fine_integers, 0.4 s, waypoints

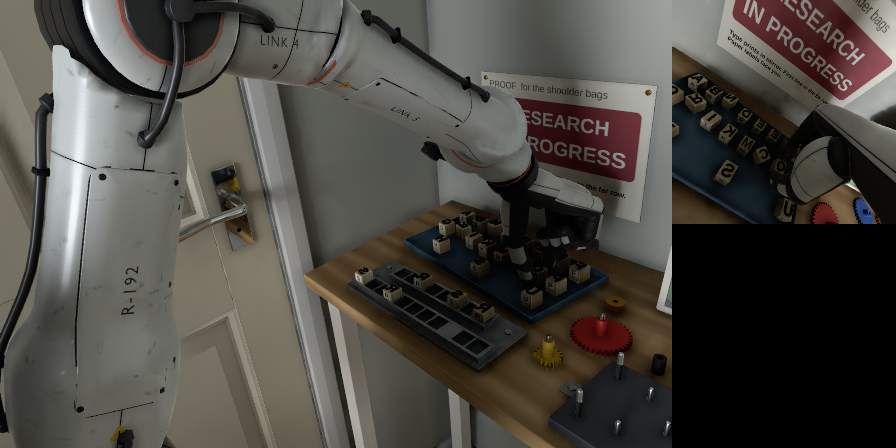R 629 -286 33, -1 0 -100, 79 -62 -1, 9, tips 21 44 176, 22 87 178, 9 62 105, -14 57 94, -30 56 84. Camera -93 -308 494, 80 39 -45, 36 -92 -15
62915,-28613,3309,-28201,-13700,105,943,2127,4396,17642,2196,8719,17826,893,6219,10520,-1404,5734,9377,-3049,5555,8442

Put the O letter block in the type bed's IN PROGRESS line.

62954,-28558,4370,-28200,-13705,114,0,2233,5727,17328,2396,7519,17426,903,6162,9649,-1399,5736,8659,-2905,5738,7834
